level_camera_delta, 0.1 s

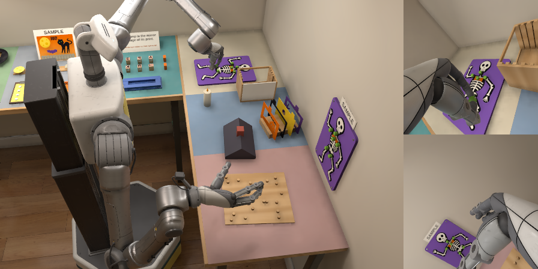R 123 938 668, 68 -3 73, 73 0 -68, 104, tips 9 -10 133, 25 112 135, 7 113 135, -11 113 131. L 66 1107 1404, 3 100 5, -54 6 -84, 2, tips 17 -36 122, 19 -62 125, 7 -47 71, -10 -45 64. Base. Camera 1233, 0 75 66, 100 0 0

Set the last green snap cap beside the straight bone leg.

R500500500500500500500 L504515553501500499498t501495499i501505498m500500500r500500500 B500500500
